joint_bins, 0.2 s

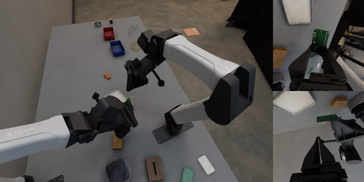R joints 8 -25 120 70 36 -69, 240 -158 180, 4 83 -56, -100 7 3, 4. L joints 80 0 123 11 91 -98, 183 -124 122, 14 -71 -69, -2 -70 71, 44. Camera -93 -32 637, 54 -26 -80, -43 -90 0

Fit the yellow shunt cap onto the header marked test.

131 126 133 122 128 132 0 128 128 128 128 128 128 132
